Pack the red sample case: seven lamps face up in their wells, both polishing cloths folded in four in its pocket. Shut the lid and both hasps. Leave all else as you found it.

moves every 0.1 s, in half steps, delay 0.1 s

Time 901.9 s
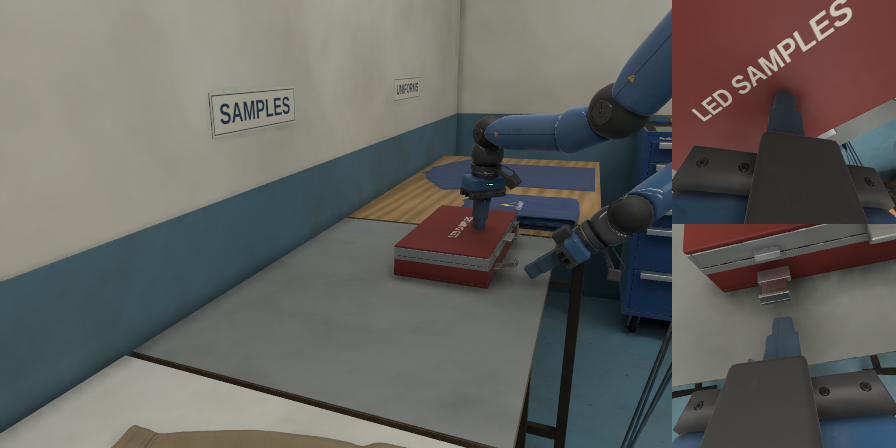C517 R601611517431564535545500589000e704541535 L585597558496599510595500532000e622522483

hold
hold
hold
R496502505
R493502505
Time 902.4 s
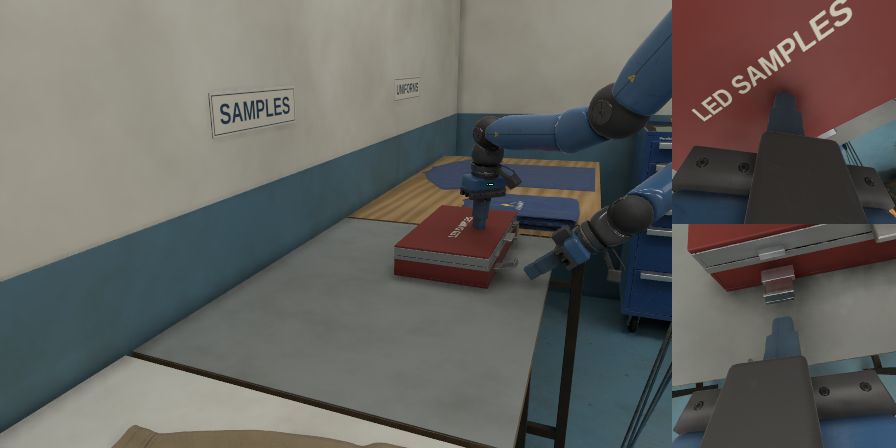C517 R601611516431564535545500589000e704541534 L585597558496599510595500532000e622522483

R492502506
R490502507
R487502506
R487500506
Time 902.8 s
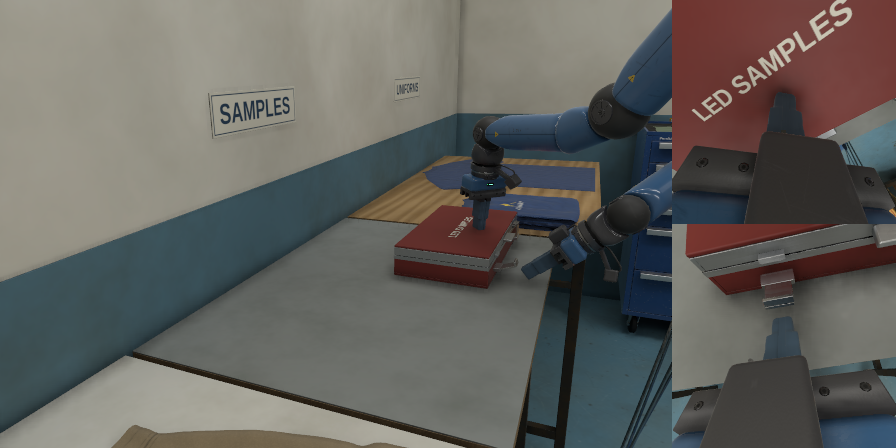C517 R600611517431564534545500589000e703541534 L585597558496599510595500532000e622522483

R489500508
R489498508
R489496505
R491492504
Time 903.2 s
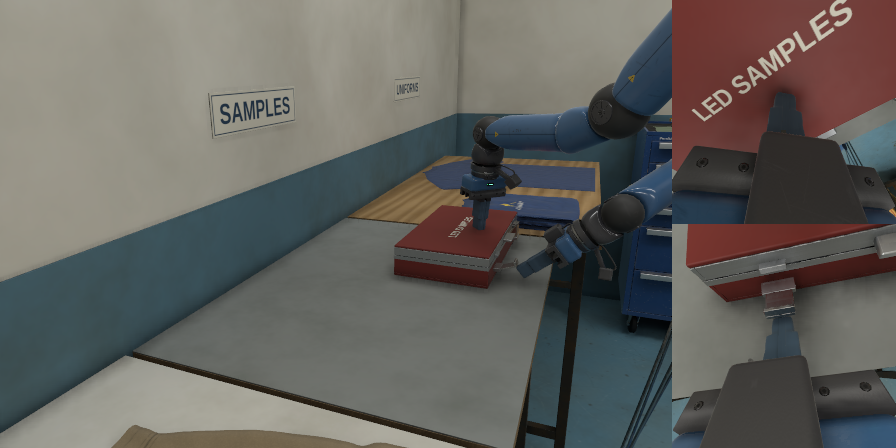C517 R598610518431564534545500589000e702541533 L585597558496599510595500532000e622522483

R493490505499500498500
R493490505
R493492505
R492492506
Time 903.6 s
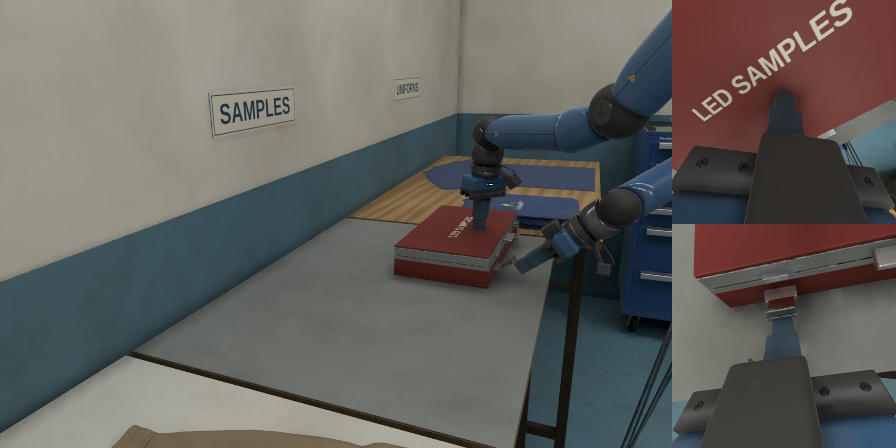C517 R597608519432565534545500589000e703541533 L585597558496599510595500532000e622522483

R492492506
R490494507
R490494507
R487494506
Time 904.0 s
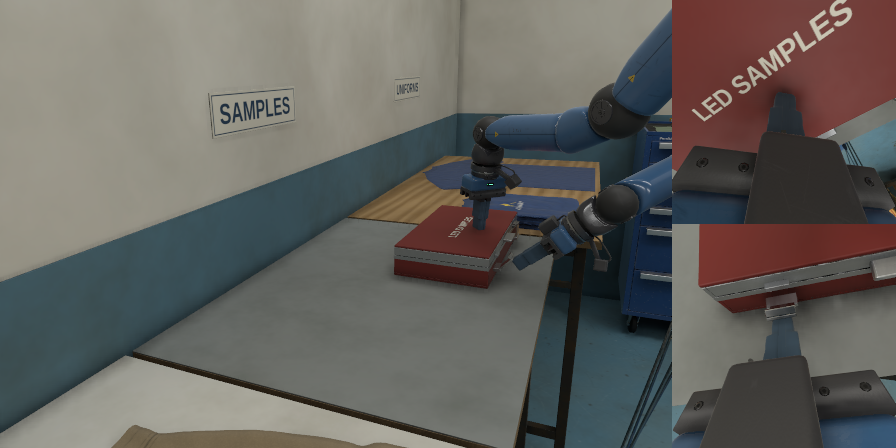C517 R595606520432565534545500589000e702541533 L585597558496599510595500532000e622522483

R487496506
R487496506
R490498507
R489498508
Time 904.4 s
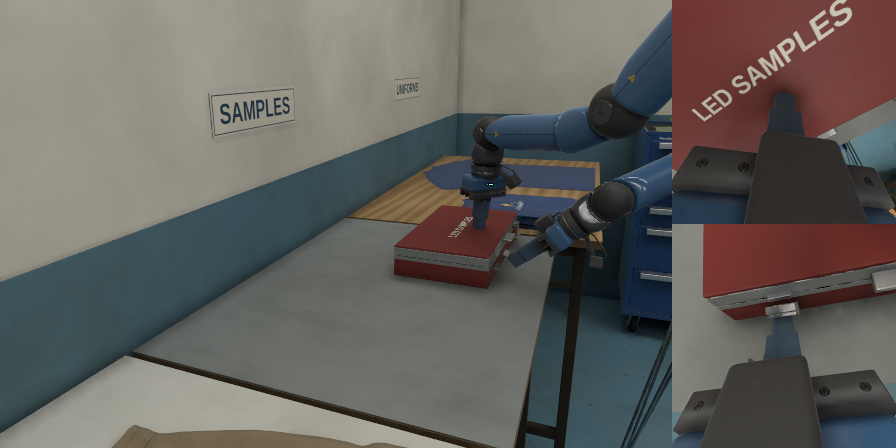C517 R593605520432565534545500589000e702541532 L585597558496599510595500532000e622522483

R489498508
R487500506
R489500505
R492502506
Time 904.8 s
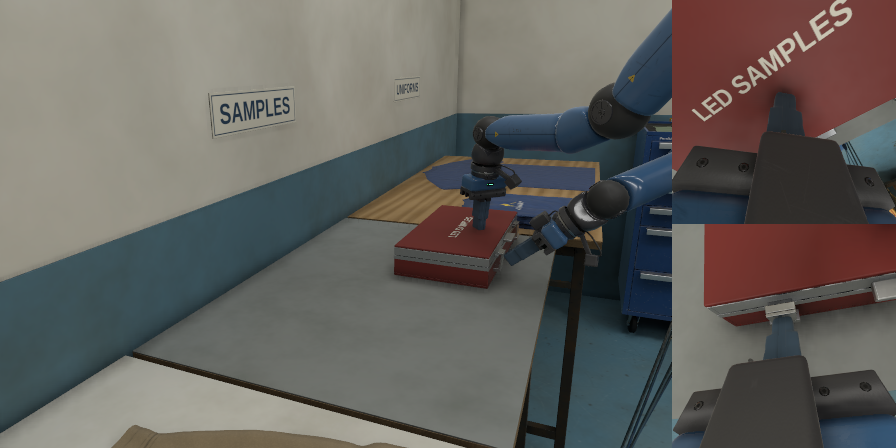C517 R591605521432565534545500589000e701542532 L585597558496599510595500532000e622522483

hold
hold
R498500501500500500510 L498516501
R504498499500500500506 L500508500
R515496497499500498509 L502494499502500499510
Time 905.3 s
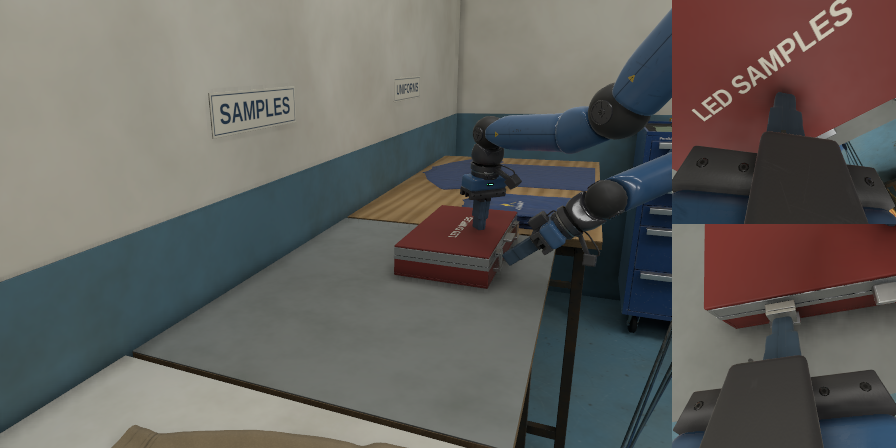C517 R591605521432565534545500589000e701542532 L585597558496599510595500532000e622523482

R529490492498500497500 L502472496502500499508
R542482490498500497510 L503452490501500502515
R543476499497500495500 L506448474501496502500
R540476511497500492518 L504450460503492500525
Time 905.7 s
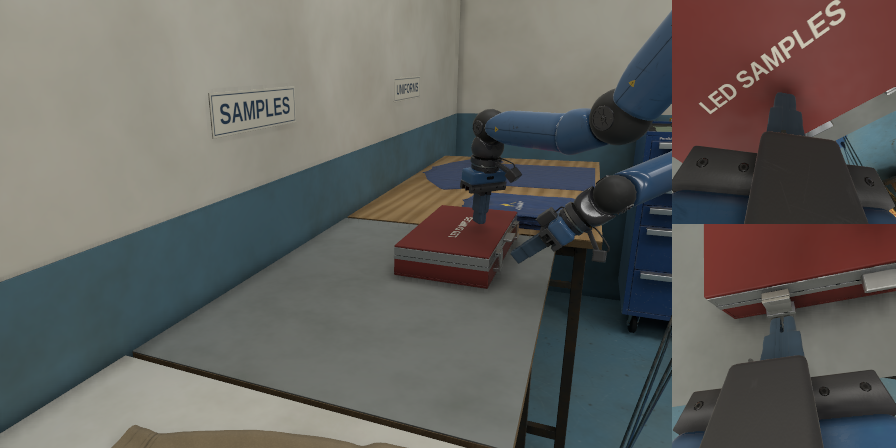C517 R598602520433567533545501589014e707541535 L585590556496599511595500532003e624526478

R537476521496500491500 L500460451503488500500
R533478526495500489507 L493468446503486500522
R532480528495500489500 L493474441503484500500
R532480528496500491507 L494478440504484502509
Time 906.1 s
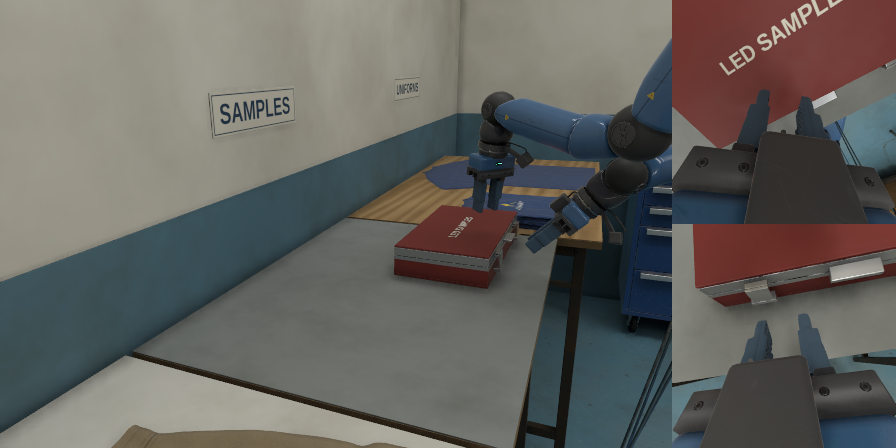C517 R606596525438573530545501589032e716539538 L585581545495599513591500540035e627533467

R534480530496500491500 L494480440504484502500
R532480531496500491509 L496480439503482500509
R533478533496500488500 L498482438501484502500
R533476536496502488508 L498484438502484503508
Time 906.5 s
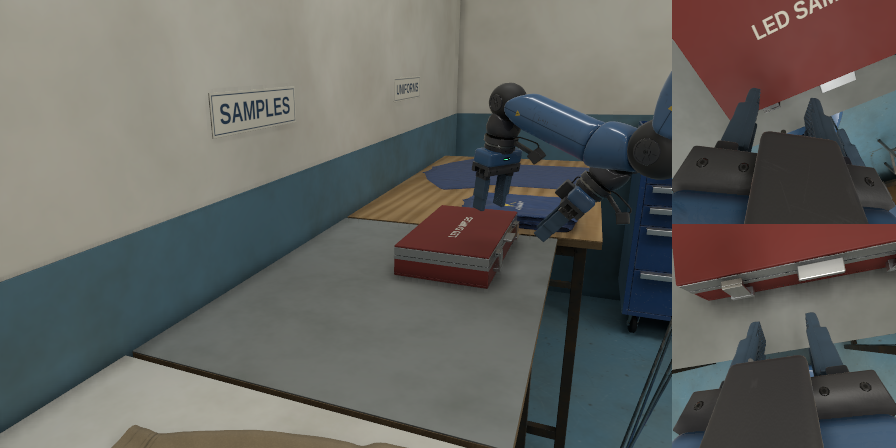C517 R614592531444578527544501590048e724537537 L584577532492599515585499552053e631537456

R531476537495502489500 L498486438502484503500
R530476535494500487508 L498486438501486502508
R527474535494500487500 L499486437501486502500
R527474535495500489507 L499486437503484500507
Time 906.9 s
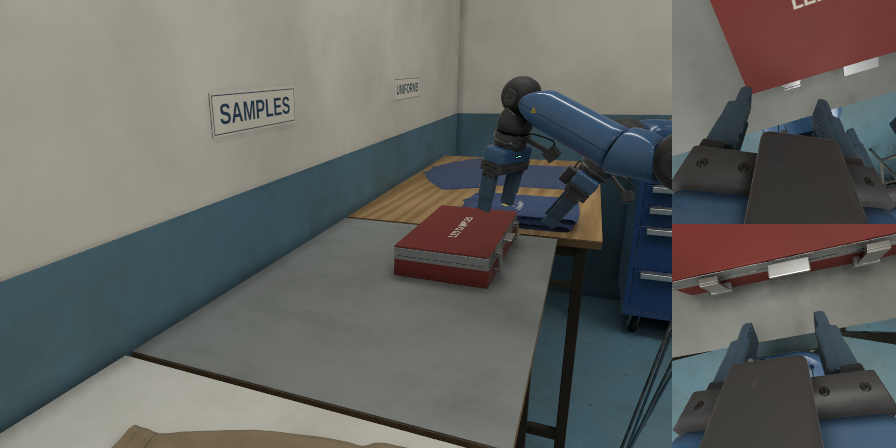C517 R621586539452584523545501589064e729535531 L583573518488598516579500561069e636540446

R525472536496500488500 L499486437503486500500
R524472537496500488508 L499488437501486502507
R522474538495500489500 L500490438500486503500
R522474538494500487507 L502492437501486502506
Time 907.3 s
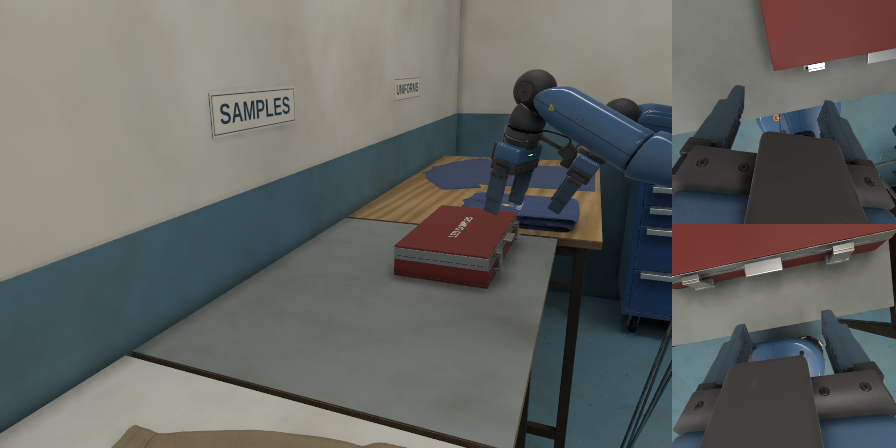C517 R626580547459589520544501590079e729535523 L583570504485598516571499570083e642541438

R519472538495502486500 L501492436501486502500
R517472537496502488506 L502494437501486502504
R516476536495500489500 L502496444501488502500
R514480530496500491500 L502498452500490503500
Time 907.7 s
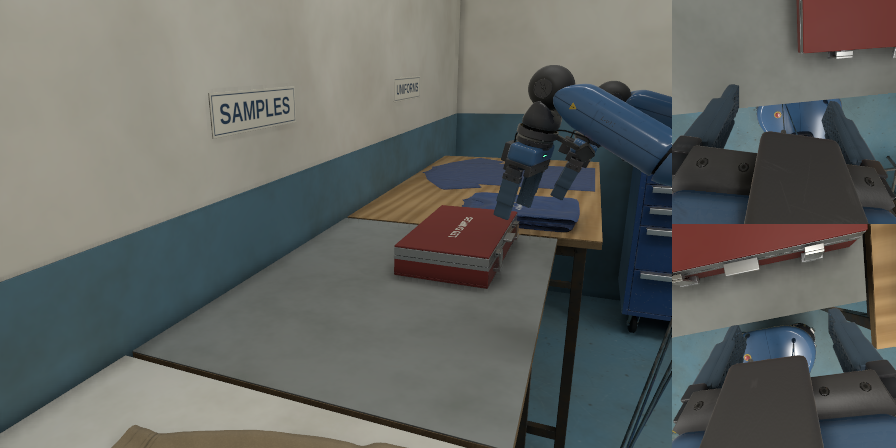C517 R631574555467593516545501589092e722537518 L583569490483597516564499577093e649542430

R509486520497500492500 L502500464500492503500
R505492514 L502500479
R503496508500500497500 L500500490500498500500
hold
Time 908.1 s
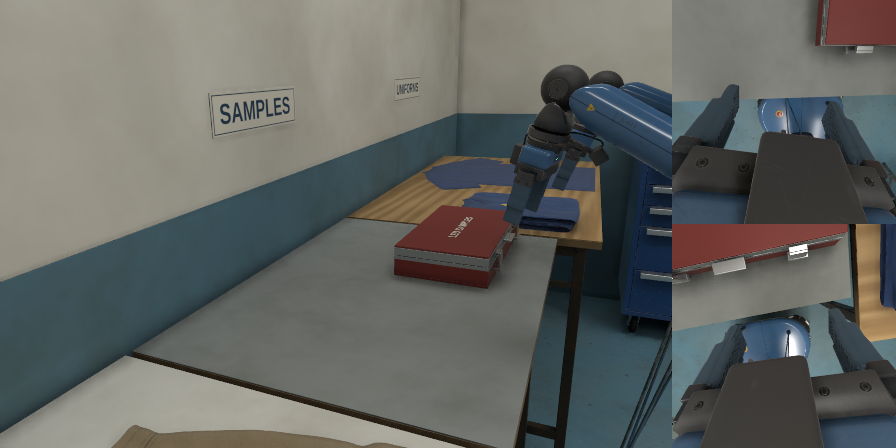C517 R632571559472595513544501590092e718538518 L583569483481597515560499580093e653541428

L500500500
hold
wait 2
R502498499
R500498497
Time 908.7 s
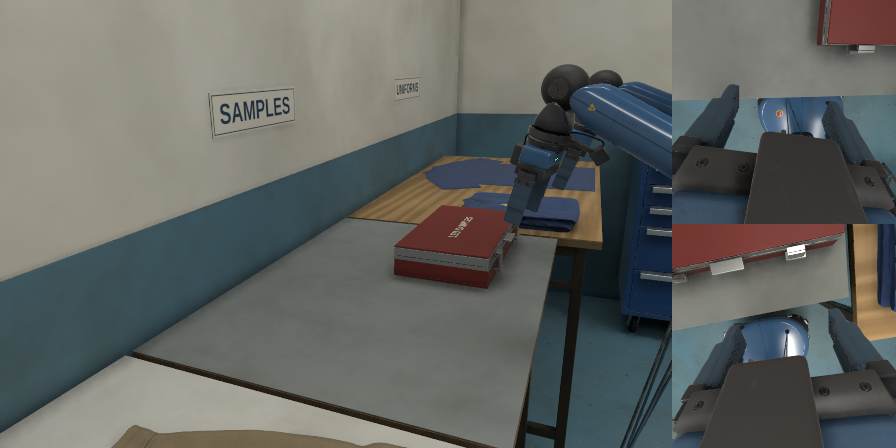C517 R633571559472595514544500590092e718538518 L583569483481597515560499580093e652541428

hold
hold
hold
hold
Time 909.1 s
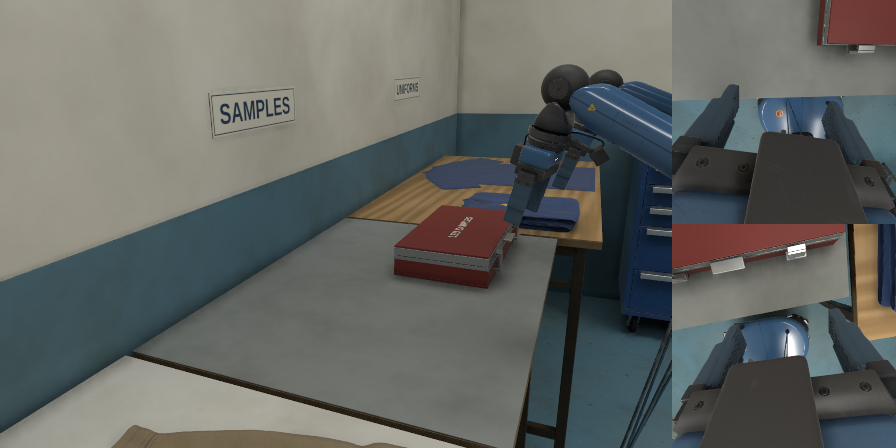C517 R633571559472595514544500590092e718538518 L583569483481597515560499580093e652541428

hold
hold
hold
hold
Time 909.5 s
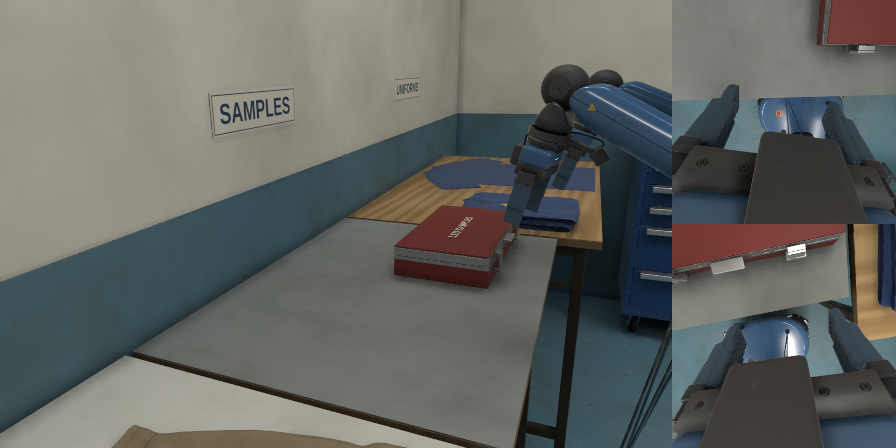C517 R633571559472595514544500590092e718538518 L583569483481597515560499580093e652541428

hold
hold
hold
hold
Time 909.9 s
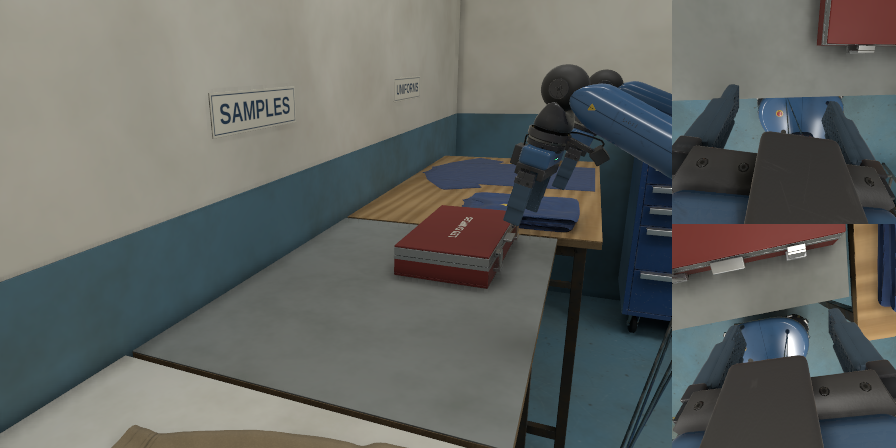C517 R633571559472595514544500590092e718538518 L583569483481597515560499580093e652541428

done
